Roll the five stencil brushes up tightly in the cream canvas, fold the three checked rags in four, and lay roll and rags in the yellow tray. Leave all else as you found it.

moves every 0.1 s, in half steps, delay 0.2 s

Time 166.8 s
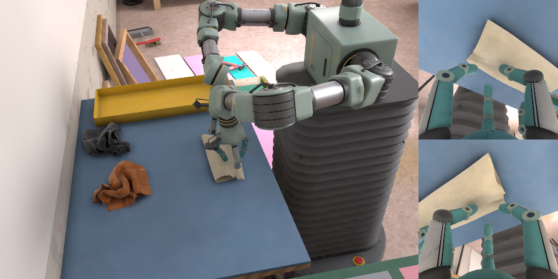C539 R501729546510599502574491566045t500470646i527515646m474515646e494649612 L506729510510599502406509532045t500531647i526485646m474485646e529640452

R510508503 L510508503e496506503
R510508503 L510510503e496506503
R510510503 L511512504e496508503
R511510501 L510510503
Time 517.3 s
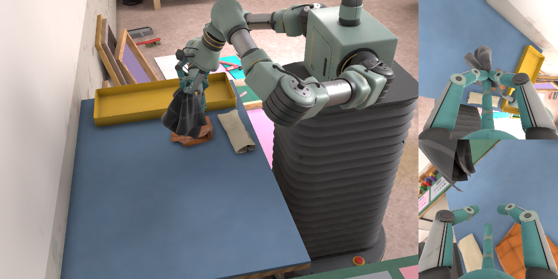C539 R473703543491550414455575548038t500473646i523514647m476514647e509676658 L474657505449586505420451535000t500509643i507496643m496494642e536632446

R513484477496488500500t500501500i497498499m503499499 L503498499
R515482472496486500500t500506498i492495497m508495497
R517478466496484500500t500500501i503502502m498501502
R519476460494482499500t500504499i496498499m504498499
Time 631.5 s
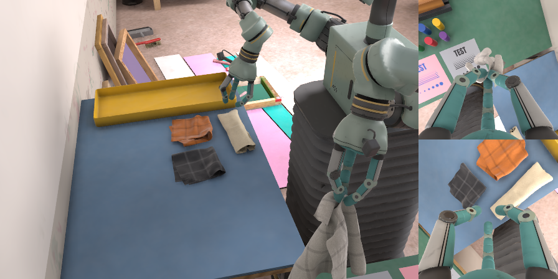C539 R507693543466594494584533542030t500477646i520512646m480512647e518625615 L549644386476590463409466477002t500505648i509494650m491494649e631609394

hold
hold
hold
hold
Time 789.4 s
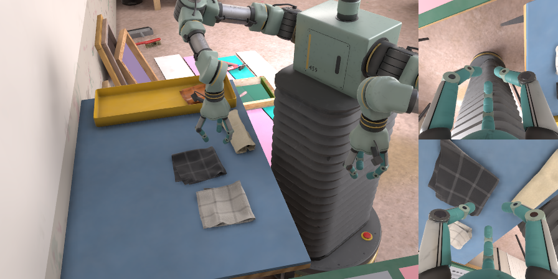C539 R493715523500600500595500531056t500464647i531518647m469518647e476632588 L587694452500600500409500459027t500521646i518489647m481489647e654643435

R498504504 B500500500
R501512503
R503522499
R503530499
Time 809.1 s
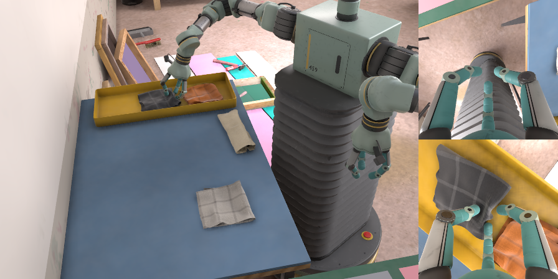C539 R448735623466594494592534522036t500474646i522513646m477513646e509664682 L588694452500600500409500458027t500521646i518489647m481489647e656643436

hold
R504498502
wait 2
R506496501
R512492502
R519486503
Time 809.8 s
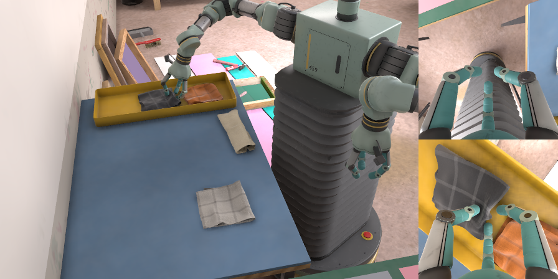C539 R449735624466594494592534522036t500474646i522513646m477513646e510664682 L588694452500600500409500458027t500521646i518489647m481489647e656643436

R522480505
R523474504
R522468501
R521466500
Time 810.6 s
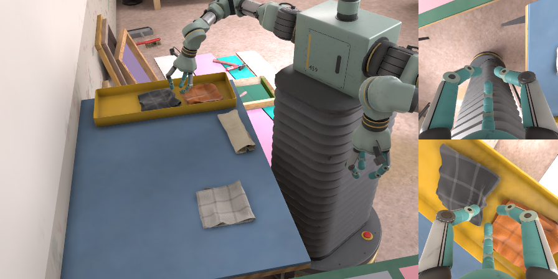C539 R455728624466594494592534522036t500474646i522513646m477513646e514665685 L588694452500600500409500458027t500521646i518489647m481489647e656643436

R507462488
R506462485
R504464484
R504466484
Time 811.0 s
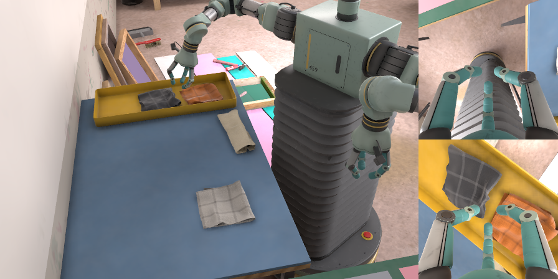C539 R457721622466594494592534522036t500474646i522513646m477513646e514664685 L588694452500600500409500458027t500521646i518489647m481489647e656643436

R505472487
R505478491
R503482495
hold
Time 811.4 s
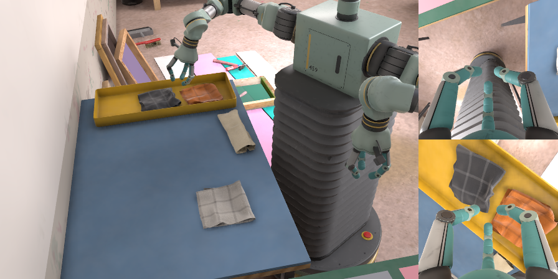C539 R457716620466594494592534522036t500474646i522513646m477513646e512663684 L588694452500600500409500458027t500521646i518489647m481489647e656643436

hold
hold
R509496484t500495500i505502500m496503500
R514494467501500498500t500490500i509505500m492505500
R523492442502500496500
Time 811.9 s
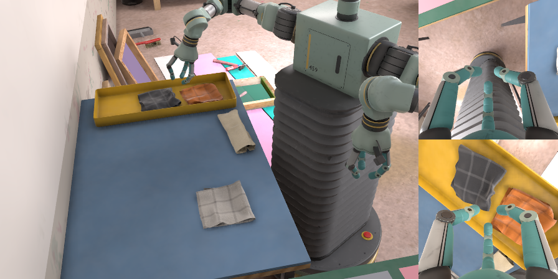C539 R457714619466594494592534522036t500474646i522513646m477513646e512663684 L588694452500600500409500458027t500521646i518489647m481489647e656643436

R530490425501502494500
R536488410502502492500
R541486400500500491500
R543486393501500489500e417458411
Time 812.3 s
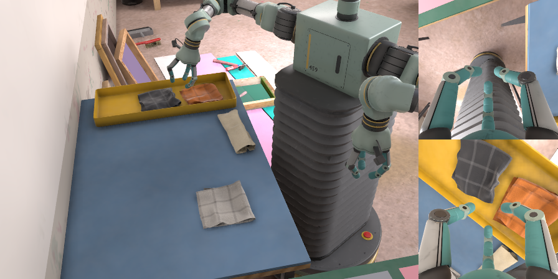C539 R460714610468595495592532521055t500464646i530518646m470517646e504660679 L588694452500600500409500458027t500521646i518489647m481489647e656643436

R544488392501500489500e416458399
R543486393500502491500
R544488392500500491500
R544486392500500491500
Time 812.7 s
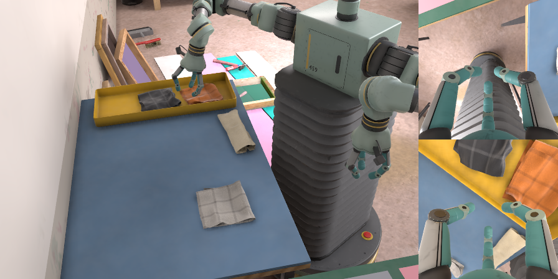C539 R468712591474596496594526521056t500464646i531518646m469518646e490653664 L588694452500600500409500458027t500521646i518489647m481489647e656643436

R544488392501500489500
R543490393500500491500
R543494393500500491500
R543500393500500491500
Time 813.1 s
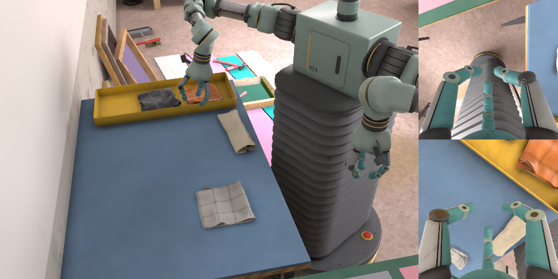C539 R475710572479598497596521521056t500464646i531518646m469518646e478648643 L588694452500600500409500458027t500521646i518489647m481489647e656643436

R543506393e476496373
R544510392501500494500e483498372
R543512393501500494500
R543512393499500493500
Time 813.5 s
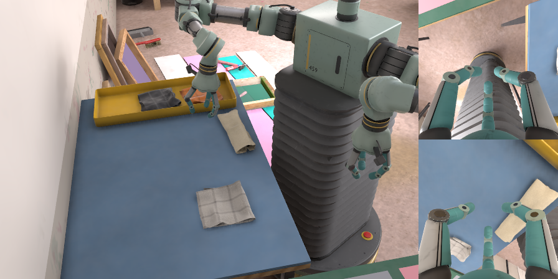C539 R483710552485599498597515521056t500464646i531518646m469518646e471646620 L588694452500600500409500458027t500521646i518489647m481489647e656643436

R543512393499500493500
R541510392498500495500
R542510395499500493500
R542510395499500493500
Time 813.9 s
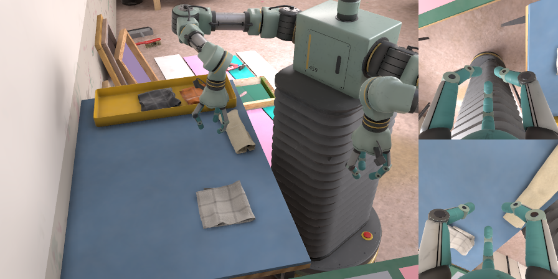C539 R490713532489599499597511521056t500464646i531518646m469518646e471647598 L588694452500600500409500458027t500521646i518489647m481489647e656643436

R542512395499500493500
R540512394500500496500
R540512394500500496500
R542510395501500494500
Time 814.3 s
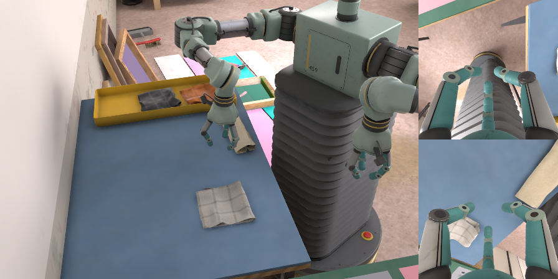C539 R497715513493600500598507521056t500464646i531518646m469518646e475650578 L588694452500600500409500458027t500521646i518489647m481489647e656643436

R542510395499500493500
R542514395498500495500
R540520399498500495500
R534530414
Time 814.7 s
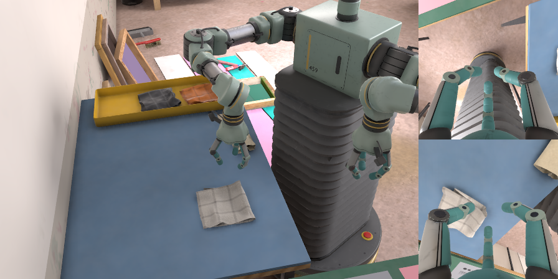C539 R505717493497600501598503521056t500464646i531518646m469518646e483653559 L588694452500600500409500458027t500521646i518489647m481489647e656643436

R526536432
R519536453498500499500
R514528471
R508516486
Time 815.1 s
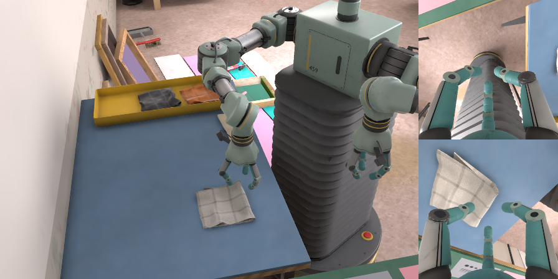C539 R511723476499600501598500521056t500464646i531518646m469518646e494657544 L588694452500600500409500458027t500521646i518489647m481489647e656643436

hold
hold
hold
hold
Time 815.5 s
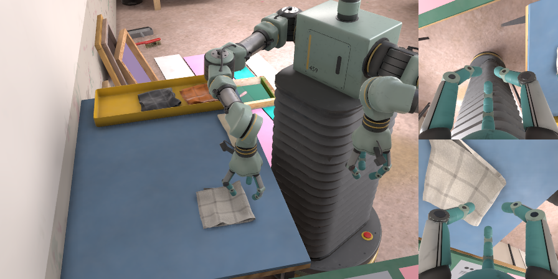C539 R513727472500600501598500521056t500464646i531518646m469518646e498660541 L588694452500600500409500458027t500521646i518489647m481489647e656643436

hold
R498498504
R497498505
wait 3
R503502504
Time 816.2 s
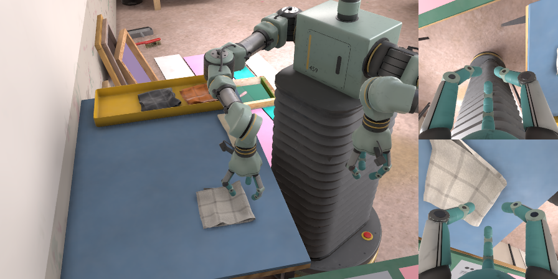C539 R512727472500600500598500521056t500464646i531518646m469518646e497660541 L588694452500600500409500458027t500521646i518489647m481489647e656643436

R503508504
R503516504
R502520505
R502526505
R502530505
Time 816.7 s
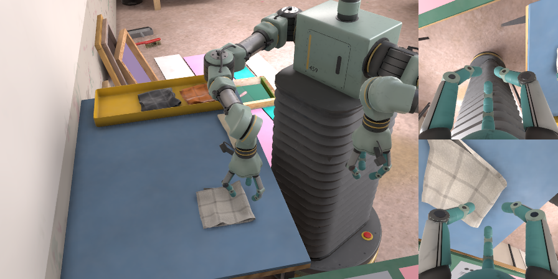C539 R512729472500600500598500521056t500464646i531518646m469518646e497661541 L588694452500600500409500458027t500521646i518489647m481489647e656643436

R503528504
R503524504
R502518505
R502512505
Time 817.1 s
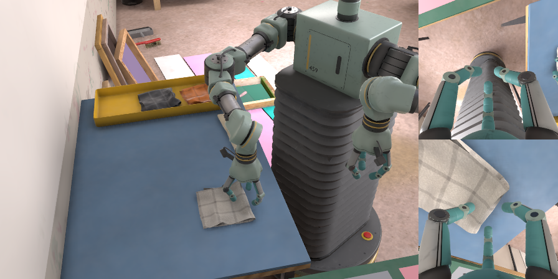C539 R513734473500600500598500521056t500464646i531518646m469518646e498665541 L588694452500600500409500458027t500521646i518489647m481489647e656643436

hold
R501500503
hold
R501498503
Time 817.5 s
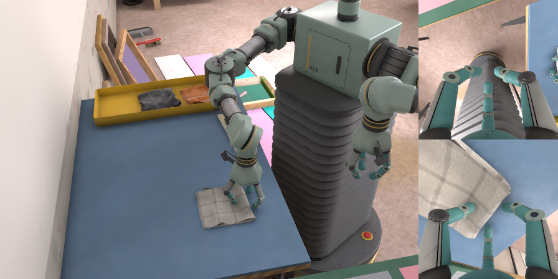C539 R513737473500600500598500521056t500464646i531518646m469518646e498666541 L588694452500600500409500458027t500521646i518489647m481489647e656643436

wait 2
R501500503
R501502503
R501504503
hold
R500502504
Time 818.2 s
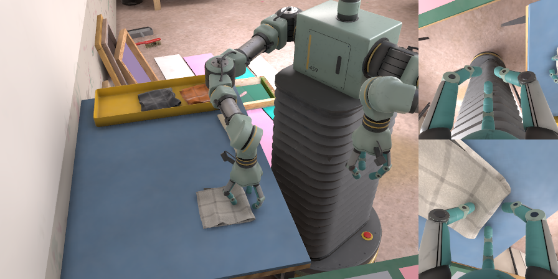C539 R513737473500600500598500521056t500464646i531518646m469518646e498667541 L588694452500600500409500458027t500521646i518489647m481489647e656643436

hold
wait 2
Rt500504500i496498500m503498500
R498500504
R496500503t500504500i496498500m503498500
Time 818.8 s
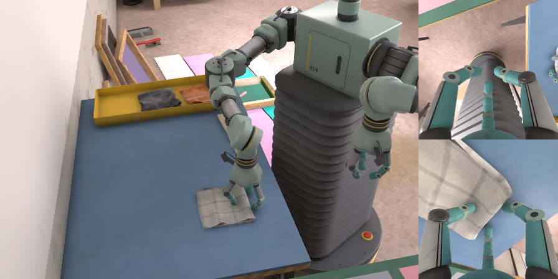C539 R513738473499600500598501521055t500464646i531518646m469518646e498667541 L588694452500600500409500458027t500521646i518489647m481489647e656643436

R495500502t500504500i496498500m503498500
Ri497498500m503498500
R496502503t500504501i497498501m503498501
R496502503i497498501m503498501
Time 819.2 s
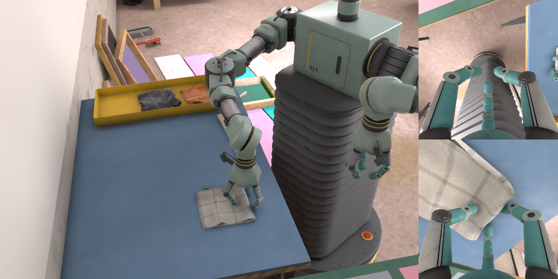C539 R512738473499600500598501521045t500470646i526515646m473515646e498667541 L588694452500600500409500458027t500521646i518489647m481489647e656643436

R496502503t500504500i496497500m504498500
R496504503t500505500i495497500m505497500
R496504503t500505500i495497500m505497500
R496502503t500504500i495497500m505497500
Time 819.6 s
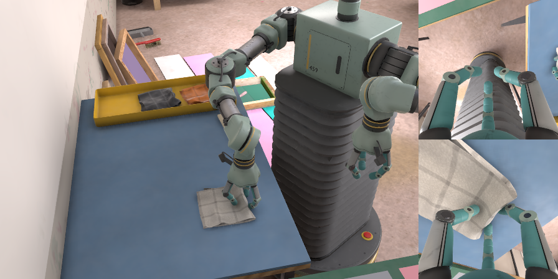C539 R511738472499600500598501521037t500473646i522513647m477513647e498667541 L588694452500600500409500458027t500521646i518489647m481489647e656643436

R496504503t500504501i495497500m505497500
R496502503t500504501i495497500m505497500
R496504503t500504501i495497500m505497500
R496504503t500505500i495497500m505497500
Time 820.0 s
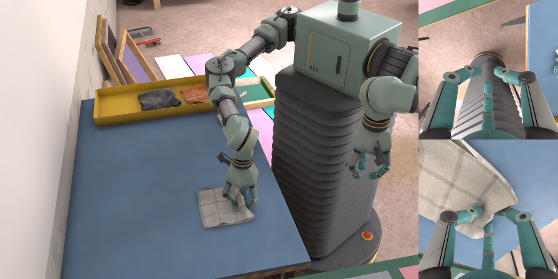C539 R510738472499600500598501521024t500479646i516510647m482510647e498667541 L588694452500600500409500458027t500521646i518489647m481489647e656643436

R496504503t500506499i495496499m506496499
R496504503t500501500i494496499m506496499
R496504503i495496499m506496499
R498502504i495496499
